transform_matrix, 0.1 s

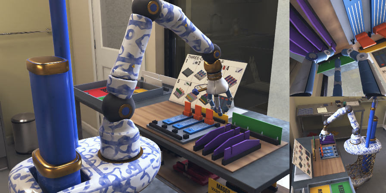R 515 -51 129, 25 -3 -97, 80 56 19, 23, tips 0 -20 147, 17 10 147, -17 10 146. Base. Camera -420 -849 553, 55 79 -29, 82 -58 -2
matrix: -0.539 0.803 0.254 0.515 0.825 0.564 -0.031 -0.051 -0.168 0.193 -0.967 0.129; gripper: 0.023; thumb: 0.000 -0.020 0.147; index: 0.017 0.010 0.147; middle: -0.017 0.010 0.146
base: 0.000 0.000 0.000

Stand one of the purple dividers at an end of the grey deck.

matrix: -0.728 0.624 0.285 0.496 0.639 0.768 -0.049 -0.096 -0.249 0.147 -0.957 0.125; thumb: 0.000 -0.020 0.146
